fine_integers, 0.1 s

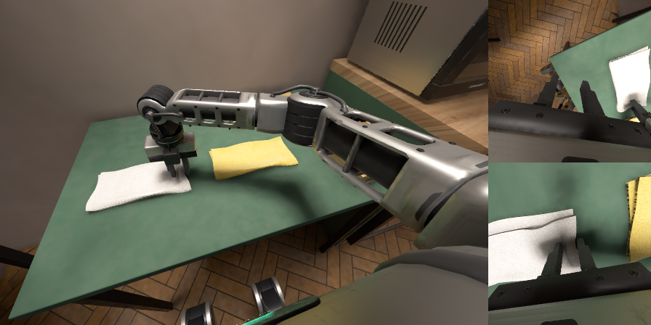R 471 56 16, 0 6 -100, -6 -100 -6, 27. L 299 341 172, 0 0 -100, 80 -60 0, 40. Base. Head -17 49. Camera 114 -23 415, 63 -20 -75, -30 -95 0
47135,5639,1646,-30761,993,-44,2670,29929,34053,17153,-28085,-14071,9,4022,0,0,0,-3023,8490

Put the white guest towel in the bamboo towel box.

47173,6266,1450,-30813,1059,-9,1713,29968,34048,17156,-28084,-14072,17,4022,-7,-5,0,-3021,8483
